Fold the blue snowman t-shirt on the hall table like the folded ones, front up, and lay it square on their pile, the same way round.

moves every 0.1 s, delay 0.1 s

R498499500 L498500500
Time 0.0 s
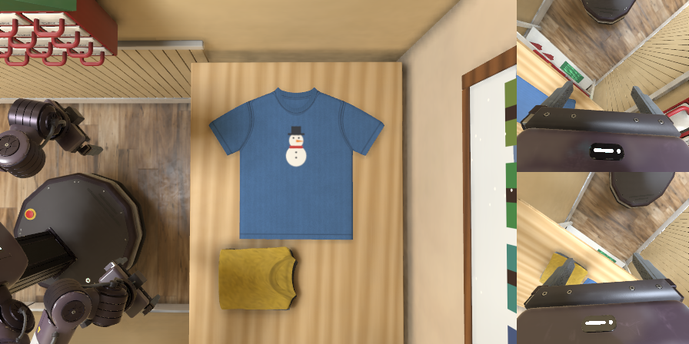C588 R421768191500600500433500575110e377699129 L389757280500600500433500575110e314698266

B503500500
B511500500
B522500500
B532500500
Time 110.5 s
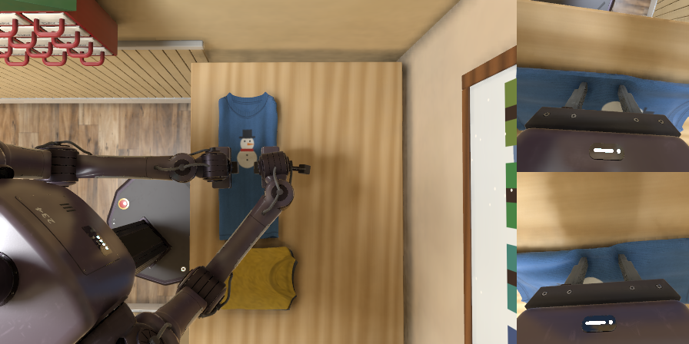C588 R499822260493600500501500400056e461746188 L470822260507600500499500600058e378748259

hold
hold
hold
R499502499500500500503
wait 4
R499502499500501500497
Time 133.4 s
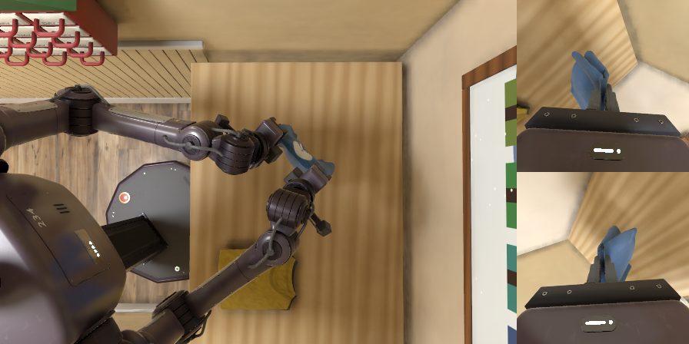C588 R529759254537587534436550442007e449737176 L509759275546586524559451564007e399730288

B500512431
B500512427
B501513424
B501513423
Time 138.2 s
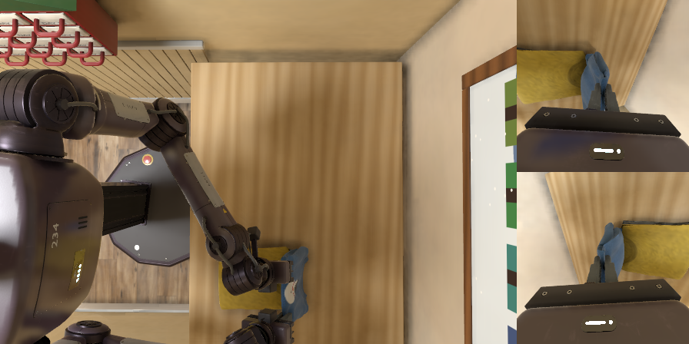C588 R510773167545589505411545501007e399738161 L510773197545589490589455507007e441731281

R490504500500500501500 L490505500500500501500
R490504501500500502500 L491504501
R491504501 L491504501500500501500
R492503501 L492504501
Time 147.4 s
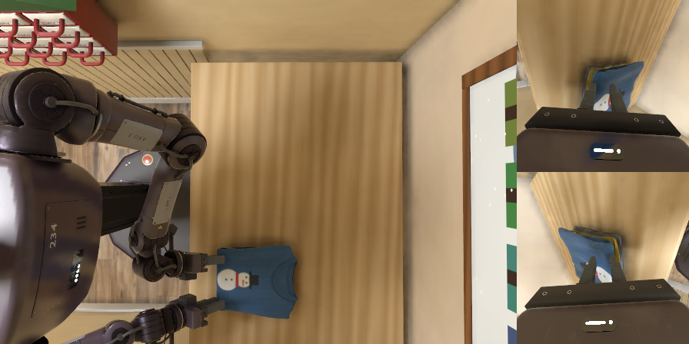C588 R465805167569572507428569505025e351719147 L465805197570571495572430507025e453724271

R491493501 L490493501
R491492501 L491492501
R491493501e492494502 L492493501
R492494501 L493494501
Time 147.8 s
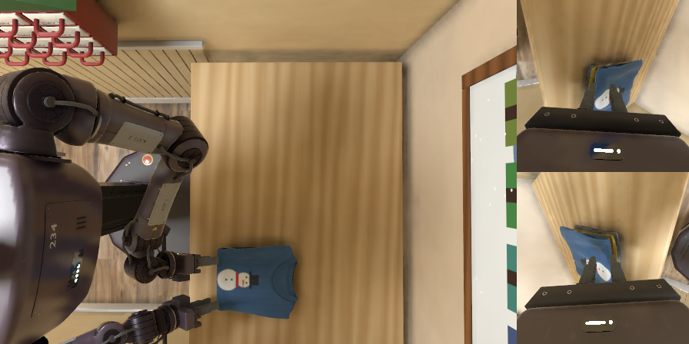C588 R461802167569572507428569505025e348715146 L461802196570571495572430506025e454723270

R495496501
L498499501
hold
hold
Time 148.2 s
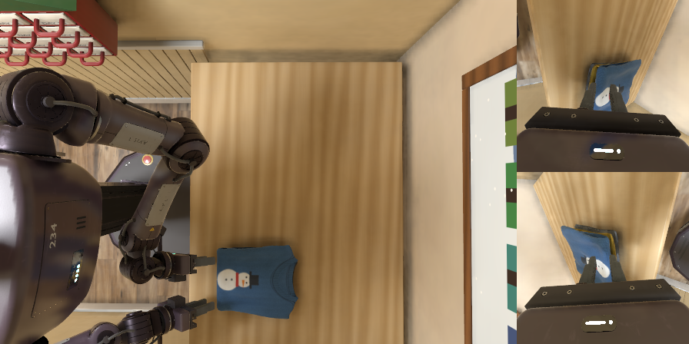C588 R459801167569572507428569505025e346714146 L459801197570571495572430507025e455722269

R503499498500500503521 L502498504500500503521
R505498494499500506500 L505497507500500505500
R507497492499500507500 L508498509501500505500
R508497491499500507500 L509497509501501505500
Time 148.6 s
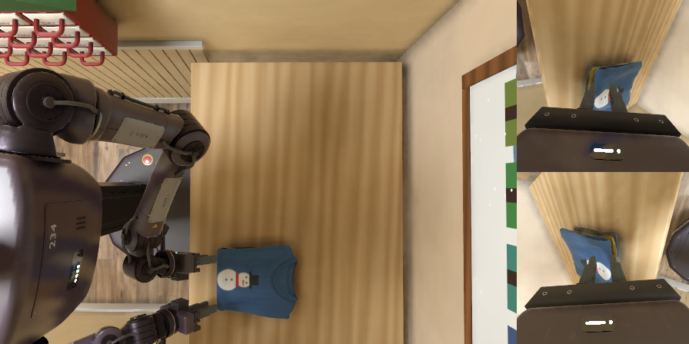C588 R461800165565576507424565505029e347715145 L461800198566575496575434506026e455723273

R508497491499500507500 L509497509500501505500
R508497491499500507500 L510497509500500505500
R510497490499500507500 L511497510501500505500
R511497490499499507500 L512497510500501505500
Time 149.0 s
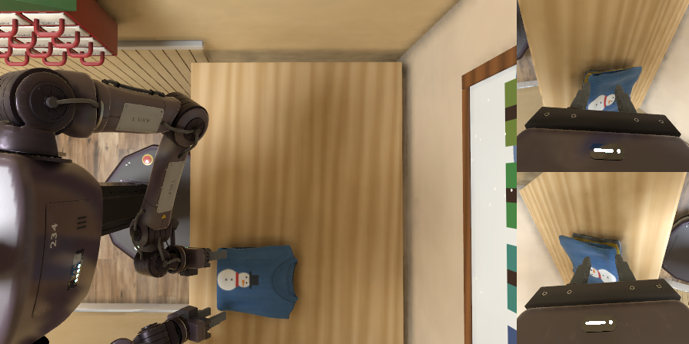C588 R465799161556582506417556504046e352717142 L466799202560580496580440505046e454724283

R512498491499499507500 L513498509500500506500
R513498492499500507500 L514498508501500506500
R514498492499500507500 L515499507501501505500
R514499493499500507500 L516500506500501505500
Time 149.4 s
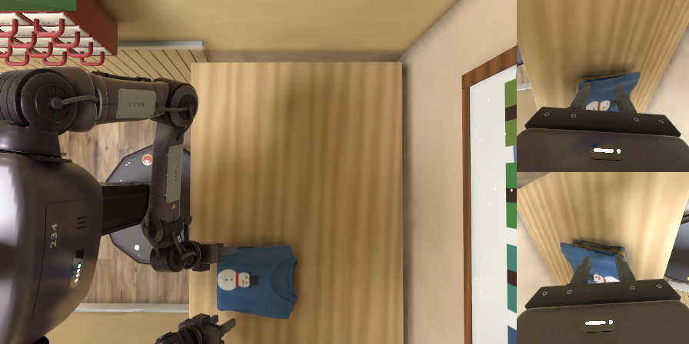C588 R471799156547588505412547503046e360722140 L472799205552585497585448504046e448727292

R516500494500500507500 L517500506500500505500
R517500495500500507500 L518500507500500505500
R518500495499500507500 L519500506500500505500
R519501494499500507500 L519501506501500505500
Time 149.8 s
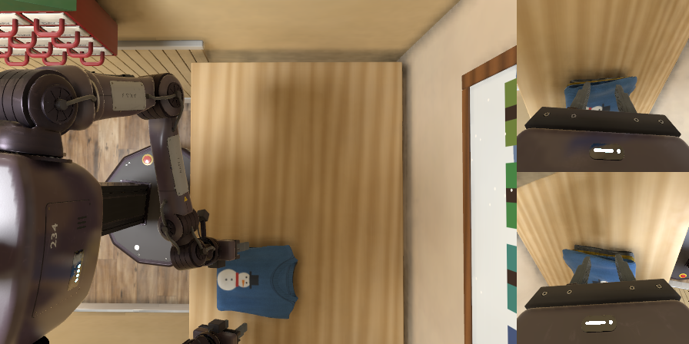C588 R479799153538593504407537503046e371728141 L480799208545589497589455503046e440730296

R520501495499499508500 L519501505501500505500
R519501496499499508500e538512514 L519502505500501505500
R519501497499500507500 L518502505500501505500
R518501498499500507500 L517502504501500505500
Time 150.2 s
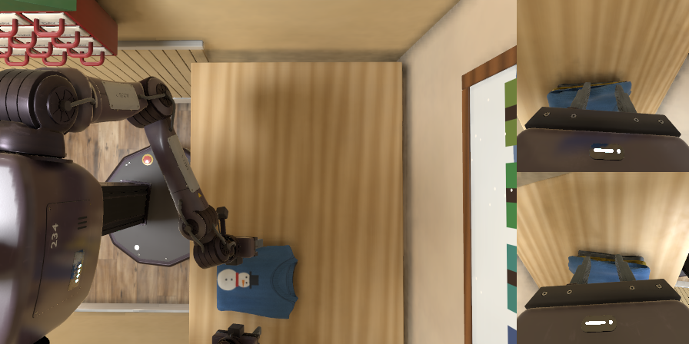C588 R488800150526596503404526501046e387734146 L489800209537593497593463502046e434733293

R516501498499500507500 L515502503501500505500
R515502499499500507500 L513503502500500506500
R513503500499500507500 L512504501500500506500
R511504501499500507500 L510505501501500505500
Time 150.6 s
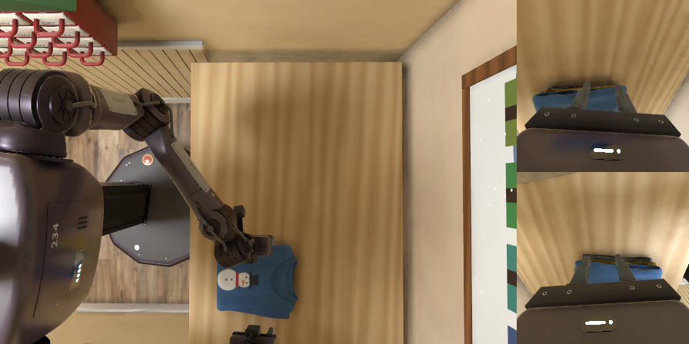C588 R495801149516599502401516501046e401736150 L496801210529596498596471501046e431735287

R510506501499500507500 L508508501501501505500
R509509501499500507500 L508511501500501505500
R508511501499500506500 L507512501500500505500
R507511501499500506500 L506512501501500505500
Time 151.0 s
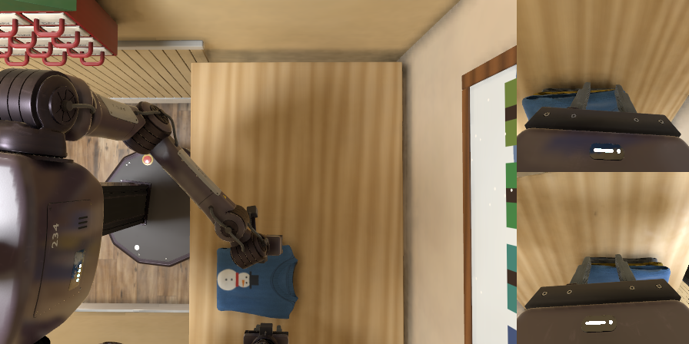C588 R500805149505600501400505501046e413734151 L500806210521598499598479500046e432735280

R506511500499500504500 L505512500
R506512501 L504513500
R504511501 L504511502
R503509501 L502509502
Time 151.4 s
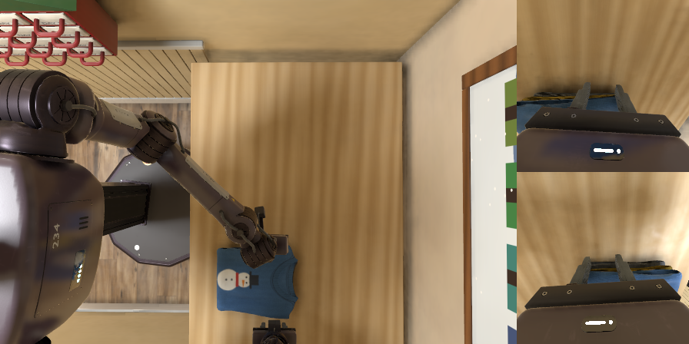C588 R503811149500600500400500501046e421732150 L503812210517599500599483500046e434734275

R502504501 L500505501
L500501501
hold
hold
R499499503 L499499499
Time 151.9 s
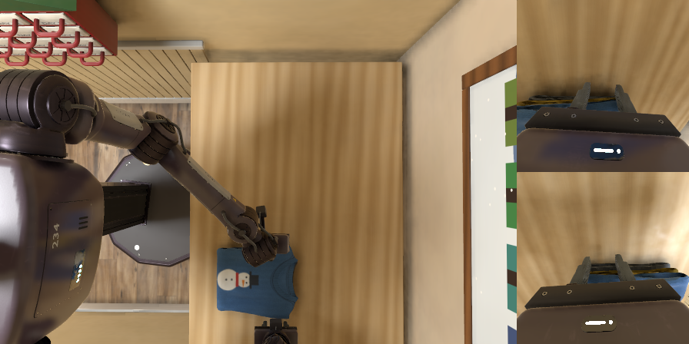C588 R504813149500600500400500501046e422731149 L503814210517598500598483500046e436733274

R499499504 L499499498
R499499505 L499499497
R499499505 L499499497
R499499505 L499499497
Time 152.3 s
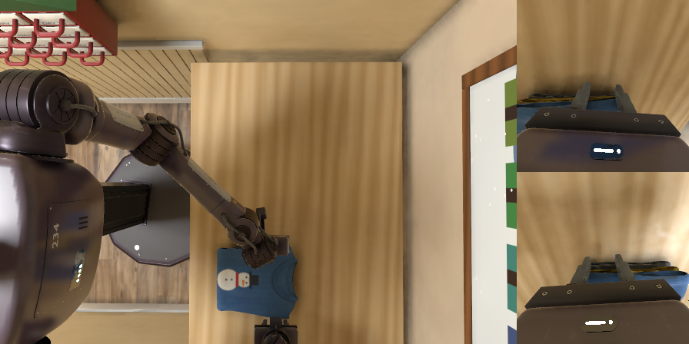C588 R504813150500600500400500501046e422731149 L503814209517598500598483500046e436733273

R499498505 L499500498
R499498505 L499500498
R498499505 L499499498
R498499505
